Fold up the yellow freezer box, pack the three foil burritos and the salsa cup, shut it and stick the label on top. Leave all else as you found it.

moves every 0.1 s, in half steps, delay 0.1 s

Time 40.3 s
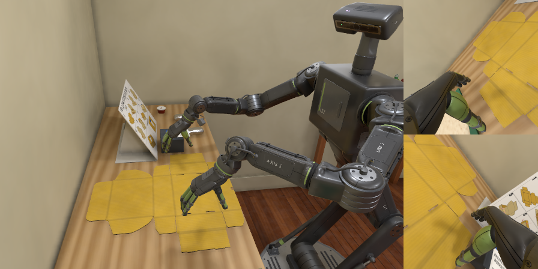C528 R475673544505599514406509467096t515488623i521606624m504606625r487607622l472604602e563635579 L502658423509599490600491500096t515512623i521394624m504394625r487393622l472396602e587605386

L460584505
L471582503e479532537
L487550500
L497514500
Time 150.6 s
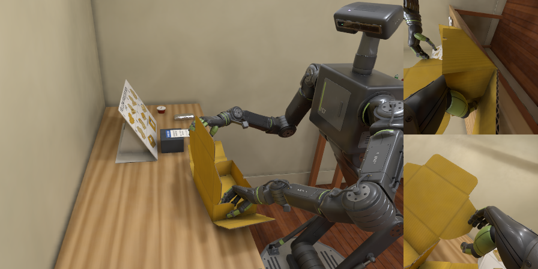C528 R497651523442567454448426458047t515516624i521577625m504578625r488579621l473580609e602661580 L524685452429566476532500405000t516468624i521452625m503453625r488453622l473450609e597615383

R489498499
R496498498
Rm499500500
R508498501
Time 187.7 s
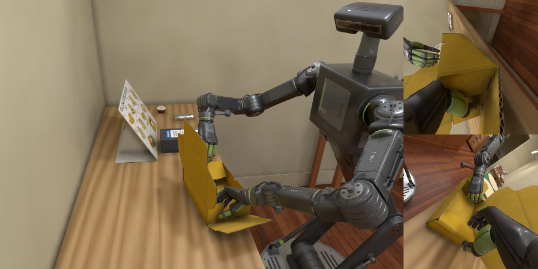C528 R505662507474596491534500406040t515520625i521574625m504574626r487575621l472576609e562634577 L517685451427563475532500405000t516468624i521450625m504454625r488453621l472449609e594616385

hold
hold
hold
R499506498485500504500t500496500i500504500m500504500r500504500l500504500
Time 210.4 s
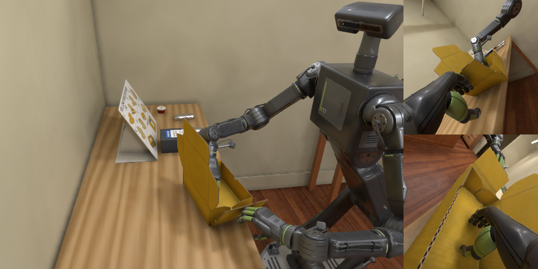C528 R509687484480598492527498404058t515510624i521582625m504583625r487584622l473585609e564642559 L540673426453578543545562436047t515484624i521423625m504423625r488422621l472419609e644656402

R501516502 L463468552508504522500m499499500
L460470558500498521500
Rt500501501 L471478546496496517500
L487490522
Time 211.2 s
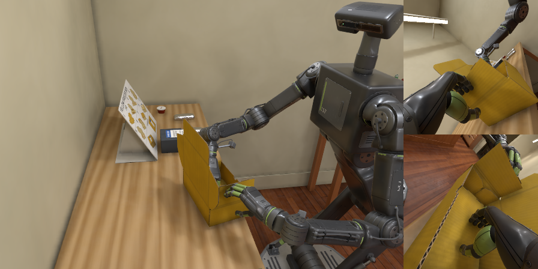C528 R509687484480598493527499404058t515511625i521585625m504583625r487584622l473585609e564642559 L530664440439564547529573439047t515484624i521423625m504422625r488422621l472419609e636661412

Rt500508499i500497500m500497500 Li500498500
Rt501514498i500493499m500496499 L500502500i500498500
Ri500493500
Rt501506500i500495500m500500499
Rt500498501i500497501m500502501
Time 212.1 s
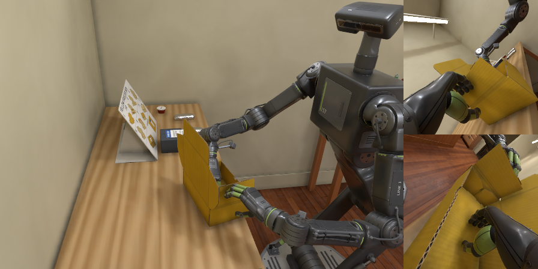C528 R510687483480598493527498404047t515519624i520580625m504581625r487584622l473585609e564643559 L529664441437564544530572438047t515484624i521422625m504422625r488422621l472419609e637662413

Rt500494500 L485500541478484511500
L485506539477486507500i499498501
Rt501494500i500501500 L486514536476490502500
L488522529476494497500i500496501
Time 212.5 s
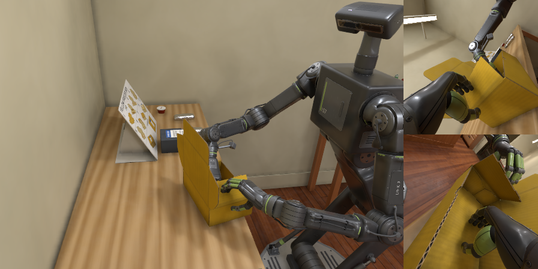C528 R509687483480598493527499404051t514516624i521581625m504582625r487584622l473585609e564642559 L526665447430566527533564430046t515484624i520424625m504422625r488422621l472419609e638663416

L491526521479496494500i501496501
L493528514482498494500
L495532510488500495500
L498530507490500495500i501499500
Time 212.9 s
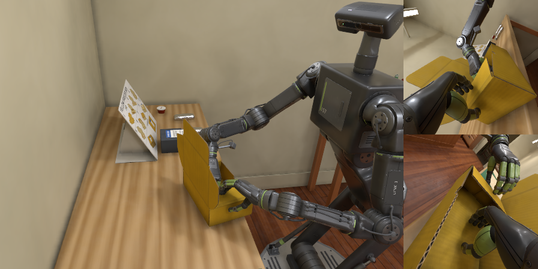C528 R509688483480598493527499404051t514516624i520582625m504582625r487584622l473585609e564642559 L524672451432572515537551423048t515484624i521420626m504422625r488422621l472419609e637664417

Ri501501501 L498518504i501500499
Rt501496501 L498506501i501501499
Li501502499
Li501503500
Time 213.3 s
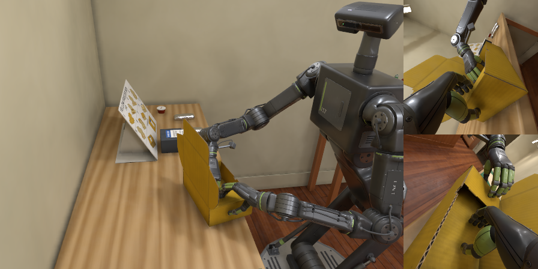C528 R509687483480598493527498404052t515515624i521582625m504582625r487584622l473585609e564642559 L524674451433573514538549422049t515484624i521419625m504422625r488422621l472419609e636664417

L500502500497502497500t500495500i501500500m500505500r500505500l500507500
L499506498492502494500i500500501
L497510500488502489500t500495500i499500500m500505500r500505500l500506500
Ri500501500 L497514500487504488500t500496500i500501500m499500500r500505500l500506500
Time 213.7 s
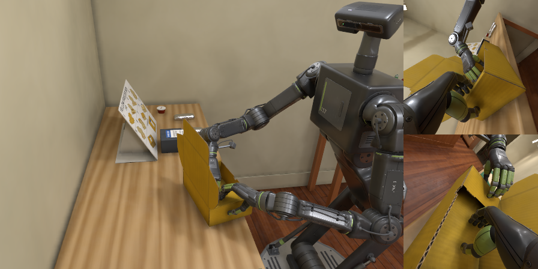C528 R509687483480598493527499404052t515515624i521582625m504582625r487584622l473585609e564642559 L524676451436576511539544419042t515480624i521419626m504426625r488427621l472426609e635663416

L496514498486504486500t500496500r500505500l500506500
L495516497486502483500t500496500r500504500l500505500
L496516498487502482500t500496500r500504500l500505500
L496518498487504482500t500496500m501501500r500502500l500505500
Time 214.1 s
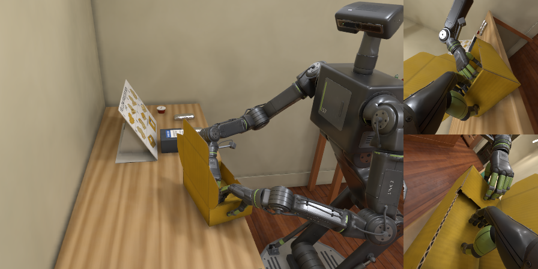C528 R509687483480598493527499404052t514515624i520582625m504582625r487584622l473585609e564642559 L524678450445584504541531414039t515475625i521419625m503424625r488431621l472433609e629662415

L496518498488504479500t500496500r500499500l500505500
L496518498488502479500t500495499i500503500m501502500r500496500l500491500
L496516498490502479500t501495499i500504500r500498500
L496514498493502480500t501494498i500505499m500504499r500503499l500492500
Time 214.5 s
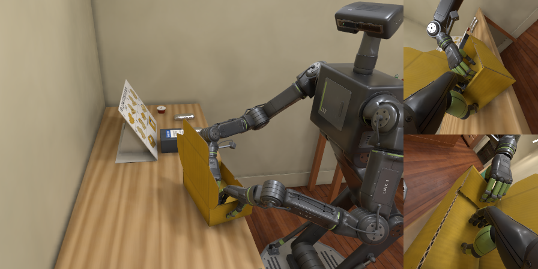C528 R509687483480598493527499404052t514515624i520582625m504582625r487584622l473585609e564642559 L524681449456590498542519412035t515472624i521421625m504424625r487428622l472431609e624661414

L494512500492502478500t501494498m500505499
L493516501490502472500t501493498
L491518502488502468500i500503500r501503500
L491516502491502468500t501493499
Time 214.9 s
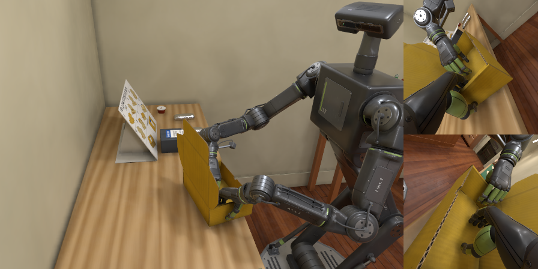C528 R509687483480598493527499404052t514515624i520582625m504582625r487584622l473585609e564642559 L523685449476597491543503410027t515469623i521425625m504428625r487430621l472426609e612657413

L493510501495500473500t501492499i500503500m500502500r500503500l500501500
L496506498499500483500t501490498i500503500m500503500r500504499
L500506497t501488497i500504500m500504500l500502500
Lt501487496i500505499m500505499
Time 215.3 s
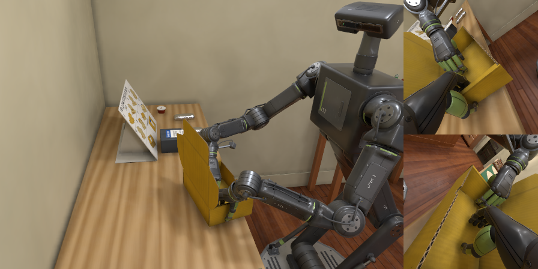C528 R509687483480598493527499404052t514515624i520582625m504582625r487584622l473585609e564642559 L522685449489599490542495410026t516469624i521427625m504428625r488430621l472427609e605654414

Lt501486496i500506499
Lt501485495m500506499l500501500
L500506497499498498500t501484495i500506499
Lt502483494i499507499
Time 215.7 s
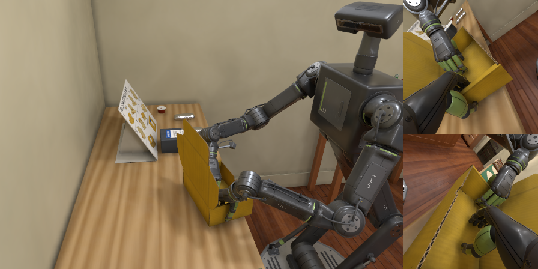C528 R509687483480598493527499404052t514515624i520582625m504582625r487584622l473585609e564642559 L522685448489599490543495410025t516468623i521428625m504429625r488430621l472429609e605654414

Lt502482494m500506499r500504499
Lt502481494i500508499m500506499
Lt502480493i500508498m500507498r500504500
Lt502479492i500509498l500501500
L500506497508498504500t502477492i500510498m500508499r501505499
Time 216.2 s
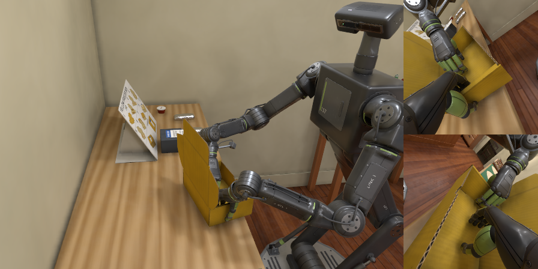C528 R509687483480598493527499404052t514515624i520582625m504582625r487584622l473585609e564642559 L523685448489599489543495410024t516467623i521429625m504429625r487431621l472429609e605654414

L500504494518498509500
L502502493522498510500t502475490i500510497m500508498r500506499
L500502494525498511500i499511497m500509497r500506499
L499500496525498511500
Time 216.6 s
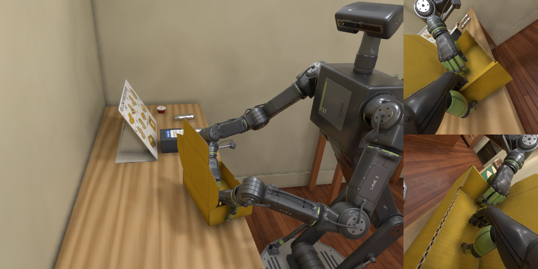C528 R509687483480598493527499404052t514515624i520582625m504582625r487584622l473585609e564642559 L523685448483599502543509410020t515465623i521430624m504430625r488430621l472430609e611656413

L500498497526498512500t503477491i499511498m501509497r501508498
L499496498524498513500t504476490i500511497m501509497r501509498l500501500
L498494501523500512500m500509497l500502500
L497494505510500505500r500509498l500503500
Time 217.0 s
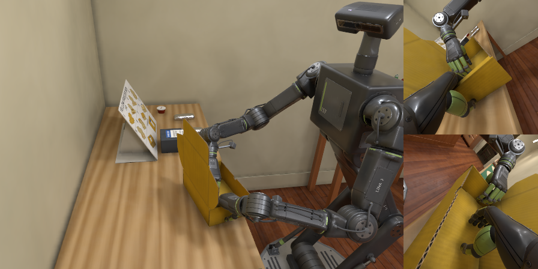C528 R509687483480598493527499404053t514514625i521581625m504582625r487584622l473585609e564642559 L523686447476595519541528413011t515461622i521436624m504434624r488433621l472429609e615658413

L496496508492498496500m500505498
L495496510482498494500t504477490r500508497
L493498511478498493500l501503500e481496506
L495500512478498490500l500502500
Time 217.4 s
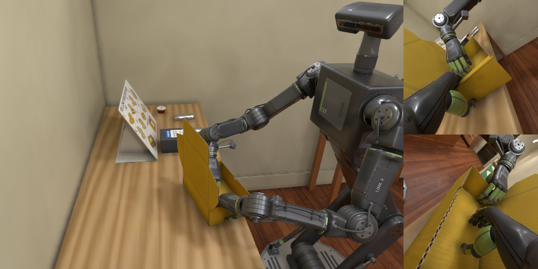C528 R509687483480598493527499404053t514514625i520581625m504582625r487584622l473585609e564642559 L523686447479597511542519411010t516461622i521437623m504436624r488435621l472432609e612657413

L495502512478498490500t503477490r500507498l500501500
L496504511478500490500i499505499r500506499l500499500
L496504511478500490500l500499500
L495506510484500493500t503476489r501504499
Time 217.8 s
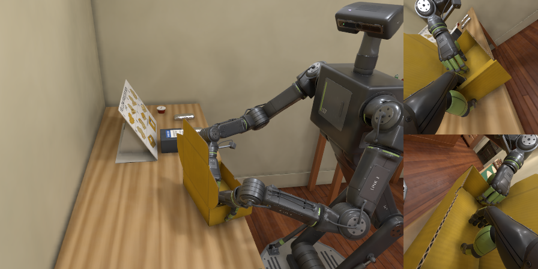C528 R509687483479598493527499404053t514514625i520581625m504582625r487584622l473585609e564642559 L523685447487599494543500410010t516462623i521437623m504437623r487437620l473433609e606655413

Lm500502500r501502499
Ll500501500
Lr500503499
L498504507t502479491i500504499
L496502508504498502500t501491497i500502500m500501500r500502500l500499500
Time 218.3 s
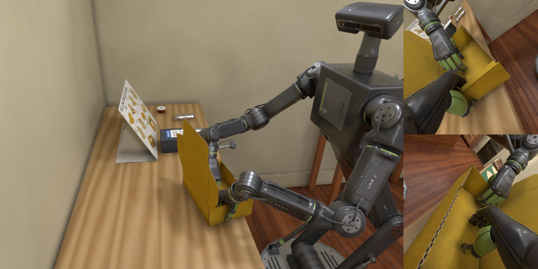C528 R509687483479598493527499404053t514514625i520581625m504582625r487584622l473585609e564643559 L523686447489599489543494410010t516462623i520437623m504436623r488437620l473433609e605654414

L496500508507498502500t500501500i500499500m500499500r500499500
L496498511508500504500t500502500i500497500m500497500r500497500l500496500
L496498511508500504500t500503500i500495500m500495500r500495500l500495500
L496496508508500504500t500511500i500492501m500493501r500493501l500493500
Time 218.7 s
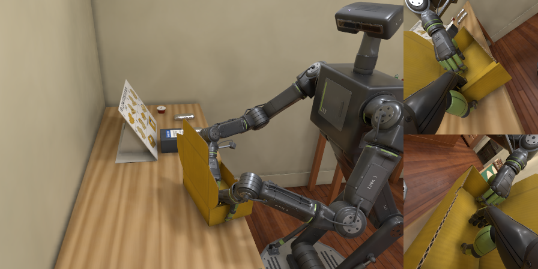C528 R509687483480598493527499404053t514514625i520581625m504582625r487584622l473585609e564643559 L523686448488599492543498410016t516467624i520437623m504436623r488436620l473432609e606655414

L496494508510500505500t500512500i500495502r500494501
L498492507510500505500t499512500i500497502r500495501
L498492504507500505500t499505500i500498501m500498501
Lt500500501
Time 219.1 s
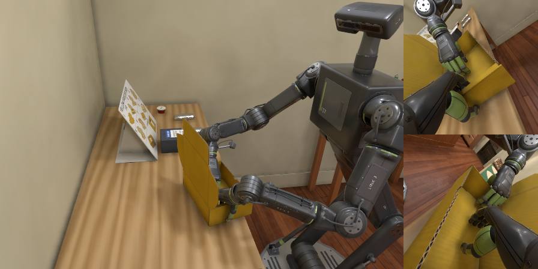C528 R509687483480598493527499404052t514515624i520582625m504582625r487584622l473585609e564642559 L522685450485599499543506410037t515481624i520429625m504429624r488428621l473425609e608656414

hold
hold
Lt500499500
L501498502
hold
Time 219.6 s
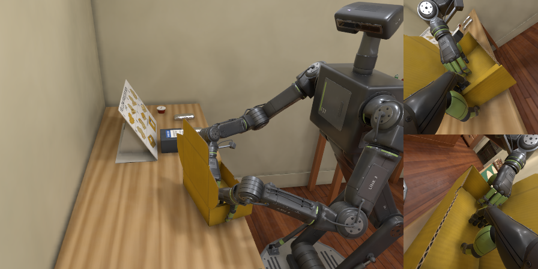C528 R509687483480598493527499404052t514515624i521582625m504582625r487584622l473585609e564642559 L522684450484599500543507410036t515479625i520428625m504428625r488428621l473425609e608656414

Lt500494500i501505500m500505500r500504500l499505500
L500502500496500498500
L502504499492500496500t500495500i500505500m500505500r500504500l500505500
L502504499490500495500t500500499i500505500m500505500r500504500l500505500
L503506497490500495500t500501500i500505500m500505500r500504500l500505500
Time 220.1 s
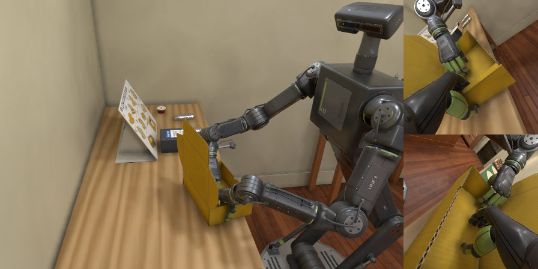C528 R509687483480598493527499404052t514514624i521581625m504582625r487584622l473585609e564642559 L522685449486599497543503410027t515474625i521433625m504433625r488431621l472430609e607655414

L503506497490500495500i500505500m500505500r500504500l500505500
L502504499492500496500t500501500i500505500m500505500r500504500l500505500
L502502499i500505500m500505500r500504500l500505500
L502500499499500498500i500505500m500505500r500504500l500505500
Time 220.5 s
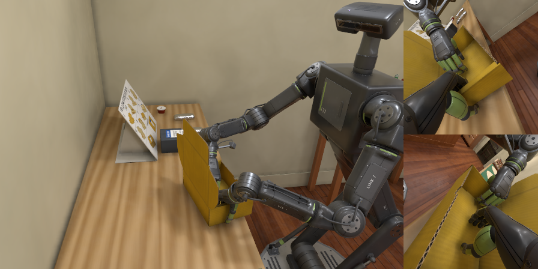C528 R509687483480598493527499404052t514514624i521581625m504582625r487584622l473585609e564642559 L522686448489599490543496410022t515475625i521439625m504439625r488436621l473436609e605654414

L502498499m500501500r500504500l500505500
Lt500492499i500504499m500502499r500507500l500505500
Lt501481495i499509496m501505497
Lt503471490i499515493m501508496r500504499
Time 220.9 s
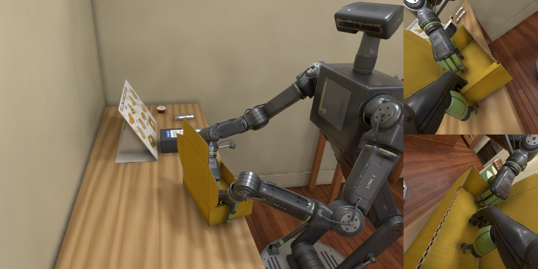C528 R509687483480598493527499404052t514515624i521582625m504582625r487584622l473585609e564642559 L522686448490599490543495410015t515471624i521442626m504441626r488442622l472443609e605654414

Lt503472488i499516492m501508496r500506498
Lt503472488i499516493m500509496l500502500
Lt503475489l500503500
Li499515494m500508497r501505498l501502499
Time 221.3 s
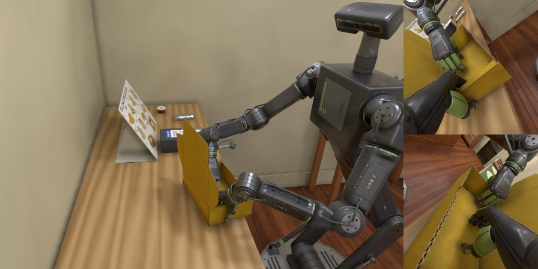C528 R509687483480598493527499404053t514514625i521581625m504582625r487584622l473585609e564642559 L523687448490599489543495410004t515464622i521446624m504445624r487444622l472444609e605654414

Ll501503499
hold
L501496504
L501494504
Lt503473488i497513494m500506497
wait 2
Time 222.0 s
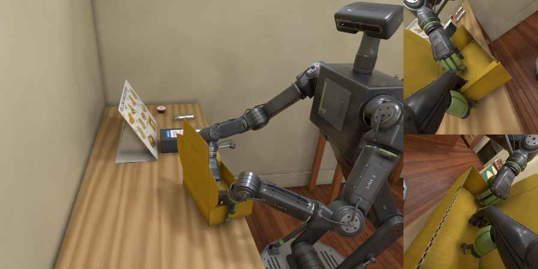C528 R509687483480598493527499404053t514514625i521581625m504582625r487584622l473585609e564643559 L522686448490599489543495410004t515465623i521447624m504446624r488445621l472446609e605654414

L503494503497500515500
L505492503495500531500t503478491i501511495m501505498
L505490503493498538500t503481493i501509497m501504499r500503499
L505490503493498538500t503483494i501508497m500503499
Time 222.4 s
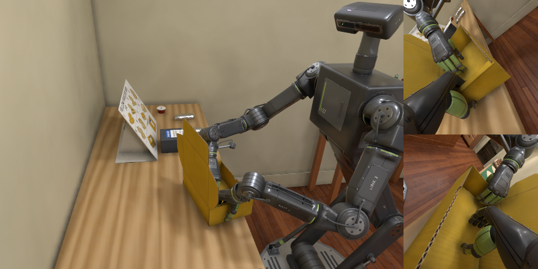C528 R509687483480598493527499404053t514514625i521581625m504582625r487584622l473585609e564643559 L523686448477596487543498410004t515465623i520447624m504445624r488445621l472445609e613657413

L506488500494498536500t502484495i500507498
L506488500496498535500t502485495i499506498m500502499
L506488500497498537500i499505498e556516507
L504488499497496537500t500486495
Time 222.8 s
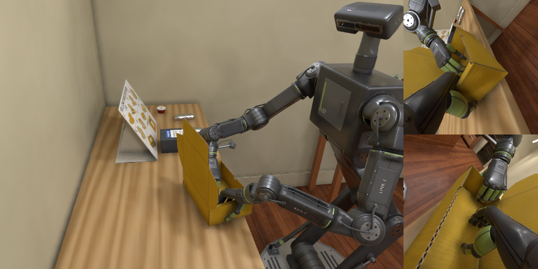C528 R509687483480598493527499404053t514514625i521581625m504582625r487584622l473585609e564643559 L523685448455588483543505410005t516466623i521447625m504445625r487445622l472444610e622660412

L503490500499496533500i500504498m500502499
L502492499499496530500t499486495l502504499
L500498497500496521500i500502499m500501499
L499504496500498513500t498486495
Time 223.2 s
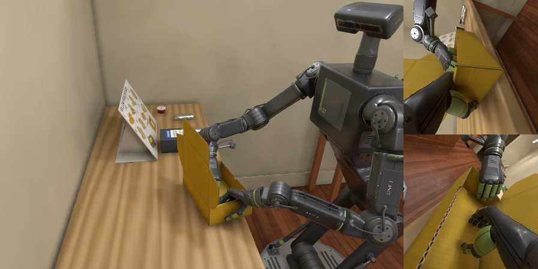C528 R509687483480598493527499404052t514515624i521582625m504582625r487584622l473585609e564642559 L522684448435574481543514411006t518468624i521448624m504445625r487444622l474442610e633662414

L497514497499498508500i500501500l499505498
L496520495t496485495
L498520494t496485495
L498520494t496486496m500500501l498504499
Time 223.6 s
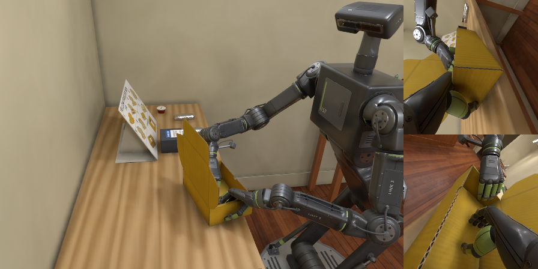C528 R509687483479598493527499404052t514515624i520582625m504582625r487584622l473585609e564642559 L522684448434573481543516411007t517468623i521448624m504445624r487444622l474442610e633662414

Lt497485495
hold
Li499500500m500503498r501505498l499505499
hold
L498520494t497487496m500502498l498505499
L498524494m500501499r501504498
L498530494t497488496i501499500
Lt500487496i500504498r500502499l499505499
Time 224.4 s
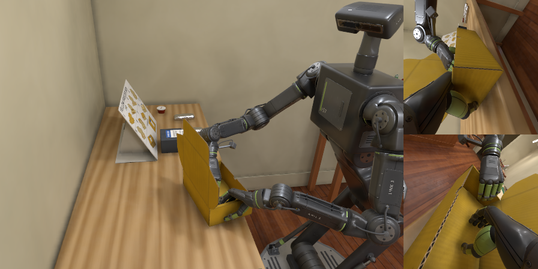C528 R509687483479598493527499404052t514515624i520582625m504582625r487584622l473585609e564642559 L522685448434573481543516411007t516469624i520448624m504446624r488444622l473442610e633662414

hold
Lt501488497
hold
R501510502 L500516497i500502499
R500506500503502497500 L497506500497502505500
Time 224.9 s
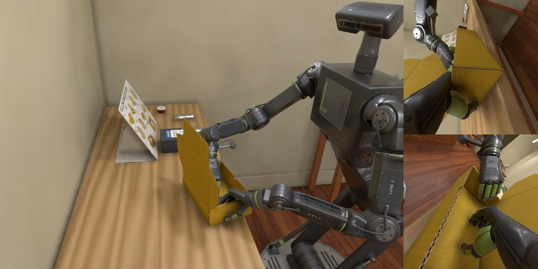C528 R510687483479598493527499404054t514514625i520582625m504582625r487584622l473585609e564643559 L522685448434573481544516411007t516469624i520449624m504446624r488444622l474442610e633663414

R494506500502506499500 L486504499498508507500
R487506503503512500500 L470504499498512507500
R480506507503518500500 L456506498500518506500e453480472
R475506508502522499500 L448506497500522506500
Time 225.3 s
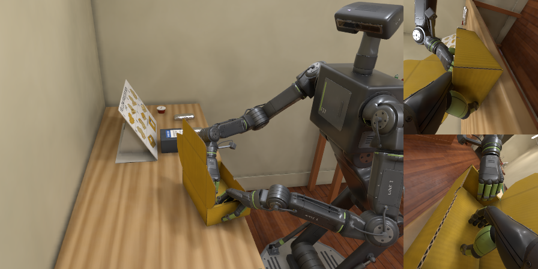C528 R508687483480598495522500403055t514512625i521580625m504582625r487584622l473585609e564642559 L519684448433572484539515409007t517469624i521449623m504446624r488445622l474443610e629661411

R475506508502522499500t500499500i501503501m500501500 L444506495498522504500t499487496
R477506507501522502500i501504501 L446506496498520504500
R484506506501516502500 L461506497501514504500
R493506504503510500500i501505500 L477506498501508504500
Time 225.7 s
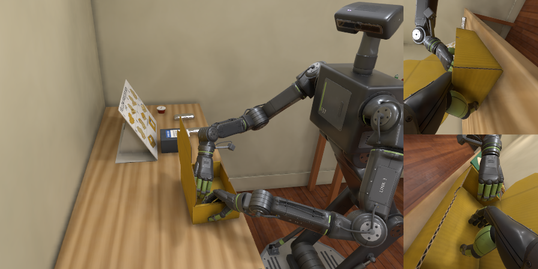C528 R502687484479598498505499400056t515511625i521580625m504583625r487584622l473585609e564642558 L506684448431572496522515404007t517469624i521449623m504446624r488445622l474443610e614653405

R498506504i501505500 L489506499
L494506500500502503500
Lt498487497
hold
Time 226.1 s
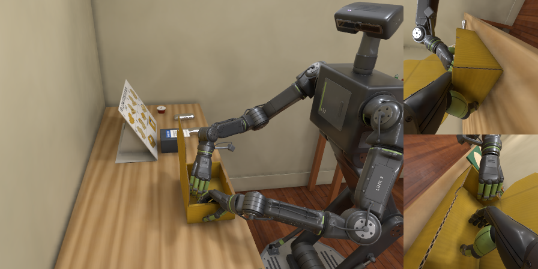C528 R501687485479598499501499400057t515511625i520582625m504583625r487584622l473585609e564642558 L504684448431572498519515403007t517469624i521449623m504446624r488445622l474443610e612653405

Ri501505501 Lt498490498i500501500r500501500l499503499
Lt499497499l500501500
Ri502505500 Lt500501500i500499500m500499500r500499500l500499500
Lt500503500i500497500m500496500r500497500l500498500
Lt500504499i500494500m500494500r500496500l500496500
Lt499514499i500483501m500484501r500487500l497478499
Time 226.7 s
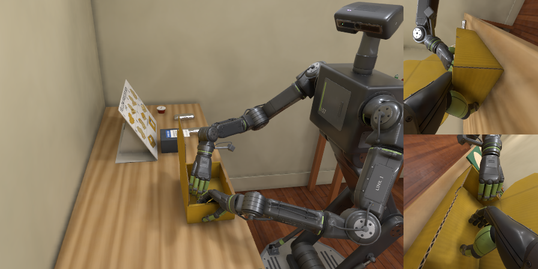C528 R501687485479598499501499400057t515511625i521583625m504583625r487584622l473585609e564642559 L504684448430571498519516403012t517472624i521447623m504444624r488443622l475441610e612653405

Lt499511500i500482502m500484501l498481499
Lt499505500i500486501m500488501r500491500l498488499
Ri501505500 Lt499499501i500493501r500492500
hold
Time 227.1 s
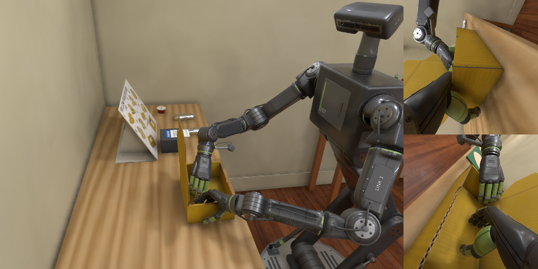C528 R501687485479598499501499400057t515511625i521583625m504583625r487584622l473585609e564642559 L504684448430571498519516403039t515482624i521428625m504427625r487430622l473423610e612653405

Lm500499500
L503506500t500499500
hold
Ri502505501 L504500499
L506492500496500495500
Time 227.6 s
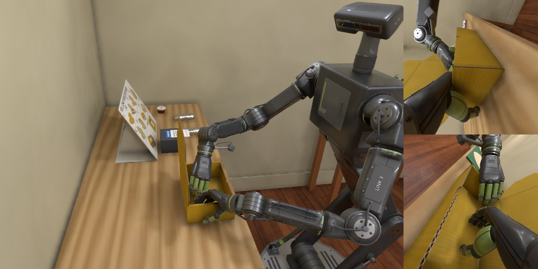C528 R501687485479598499501499400057t515511625i521583625m504583625r487584622l473585609e564642559 L504684448430571498519516403039t515481625i521426626m504426625r487425622l472423610e612653405

L510478502495502488500
R506502500 L514466504494502481500
R506476500i501506500 L518458506491502474500
R508446501 L519454507490504467500
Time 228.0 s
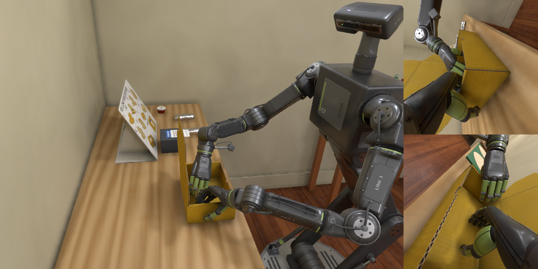C528 R501687485479598499501499400058t515511625i521583626m504583625r487584622l473585609e564642559 L506680448436576496519511403039t515480625i521426626m504426625r487425622l472423610e610651403

R511418504i499498500 L517448504493502464500
R518408506i499496500 L513442502496502464500
R521402503i499496500 L508438504501502465500
R522406505 L505438503504500465500
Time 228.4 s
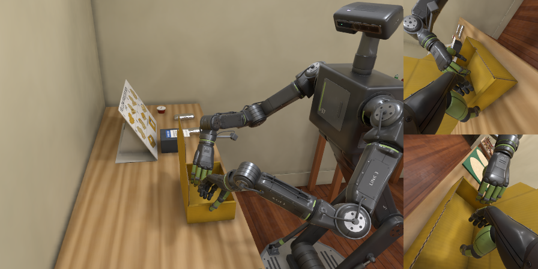C528 R504669485479598500502500400058t515511625i521585626m504583625r487584622l473585609e560638563 L510668449460592492519500402039t515480625i521426626m504426625r487425622l472423610e596641402

R515442503 L503460503505500478500
hold
R501498502i500499500
hold
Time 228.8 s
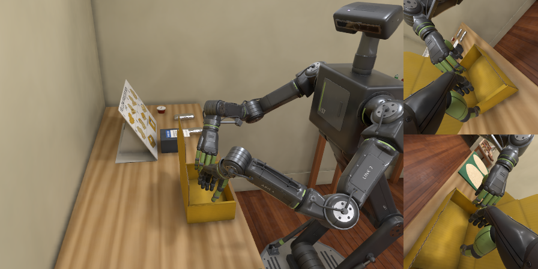C528 R506660486479598500501500400058t515511625i521584626m504583625r487584622l473585609e559636563 L511661449473596495519500402039t515480625i521426626m504426625r487425622l472423610e592637402

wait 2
L503498500
L502500499
hold
L503498500
